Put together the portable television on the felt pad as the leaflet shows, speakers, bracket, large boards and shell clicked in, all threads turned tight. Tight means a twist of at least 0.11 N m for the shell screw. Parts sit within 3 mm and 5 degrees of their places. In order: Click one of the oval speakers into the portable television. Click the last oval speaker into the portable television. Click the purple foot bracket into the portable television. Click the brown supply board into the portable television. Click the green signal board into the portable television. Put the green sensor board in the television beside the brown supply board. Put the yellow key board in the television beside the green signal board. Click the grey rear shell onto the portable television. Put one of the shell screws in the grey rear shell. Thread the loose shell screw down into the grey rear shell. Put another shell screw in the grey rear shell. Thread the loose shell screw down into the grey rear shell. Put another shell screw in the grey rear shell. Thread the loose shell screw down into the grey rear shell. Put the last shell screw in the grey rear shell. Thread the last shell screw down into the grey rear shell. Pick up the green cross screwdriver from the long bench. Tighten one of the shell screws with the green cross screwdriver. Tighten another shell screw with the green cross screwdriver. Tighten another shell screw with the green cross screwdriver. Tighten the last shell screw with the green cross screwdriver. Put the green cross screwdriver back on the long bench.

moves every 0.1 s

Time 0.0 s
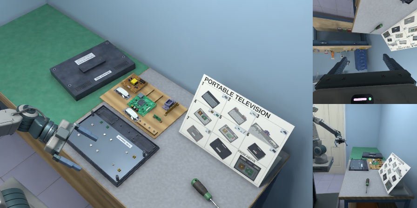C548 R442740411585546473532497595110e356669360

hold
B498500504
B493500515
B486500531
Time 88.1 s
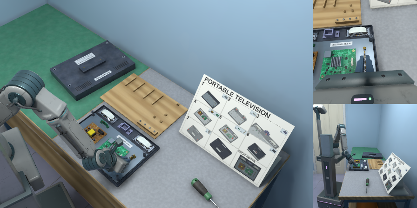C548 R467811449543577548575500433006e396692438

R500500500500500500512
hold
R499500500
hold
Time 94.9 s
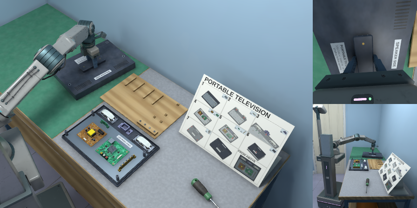C548 R411808596500600500565500424050e391727513

R500473499
R500470499
R499469497500501499500
R498470493
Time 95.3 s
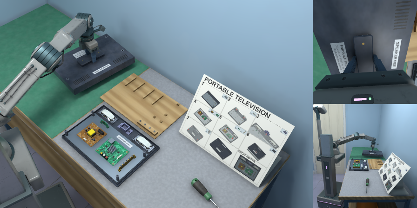C548 R411797596500600500565500424050e389722512

R497472485500502500500
R495475476500504501500
R493481465500506500500
R490487455500508500500e498458461
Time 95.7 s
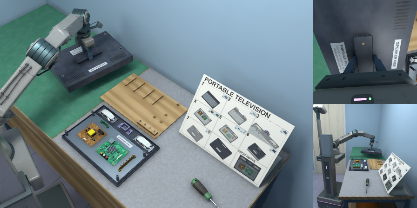C548 R409787587500600500561500420050e390710502

R488493447500511500500
R488497444499513501500e497463455
R488499448499512501500e500472458
R490499456499510500500
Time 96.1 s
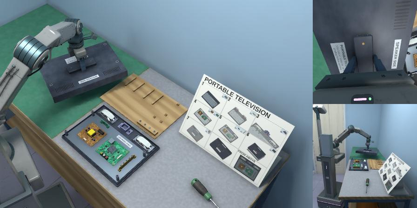C548 R405786565500600500546500411050e389695484

R493499468500508500500
R495498480500505500500
R498499490
hold
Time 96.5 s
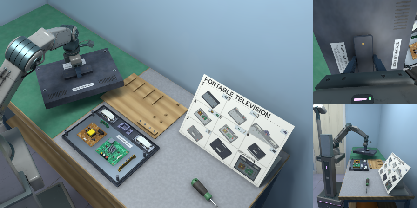C548 R403786556500600500539500408050e386689477

hold
hold
hold
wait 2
R502499497500505500500
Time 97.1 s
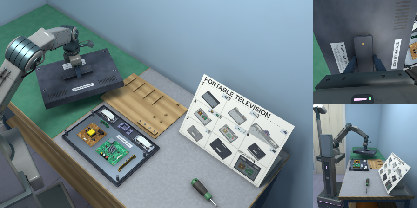C548 R403786556500600500539500408050e386689477

R504499493500511500500
R506498487500519500500e500496491
R509498483500526500500e501496487
R512499478500533500500e503497483
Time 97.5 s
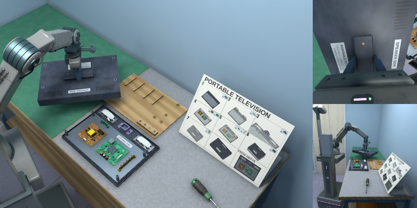C548 R406786550500600500509500400050e386688474

R513499475500538501500e500494483
R513498473500540500500e500494481
R514498473500540500500e499494482
R514499474500540500500e500496482
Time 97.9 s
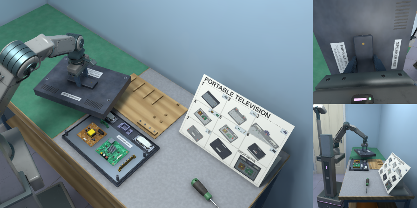C548 R411786539500600500453500412050e386686466

R514499474500540500500e501496482
R513499474500540500500e500496482
R514499473500540500500e500497482
R514499473500541500500e497496485
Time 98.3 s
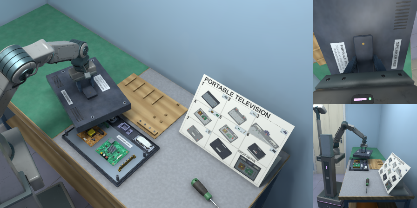C548 R417786529500600500412500453050e386684459

R514499473499541500500e498497484
R513498474499540500500e498497484
R513499474500540500500e499498484
R514499474500541500500e495495488
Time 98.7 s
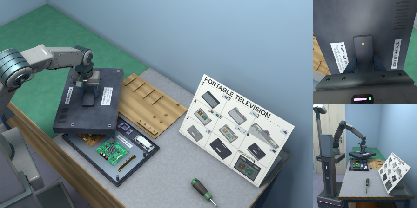C548 R423786518500600500401500510050e385683452

R514499474500541500500e496497487
R514499474500540500500e495496489
R514499474500540500500e494496491
R513498474500540500500e496497490
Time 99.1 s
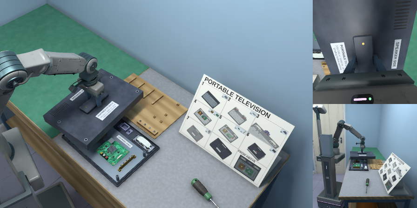C548 R429786507500600500423499564050e383681448

R513499474499540500500e496497491
R514499473499541500500e494496495
R514499474500541499500e493496496
R514498474500540499500e496498491
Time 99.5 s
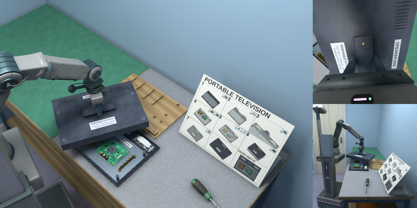C548 R435786496500600500472500596050e381680445

R514498473500540500500e498499492
R514499473499540500500e498499496
R513500475499540500500
R512502477500536500500e501501496
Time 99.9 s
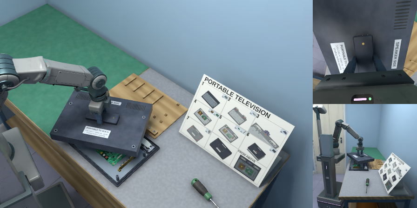C548 R440786486500600500530501595050e380679443

R511506480500532500500e505504492
R509512483500525500500
R506517488500519500500
R504518492500513500500
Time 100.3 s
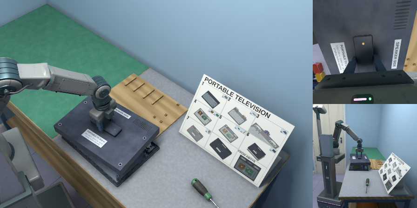C548 R444792479499600500560500580050e383681441

R503517494500510500500e510507497
R502513496500506499500e509507494
R501508497500504500500e507505494
Re503502497
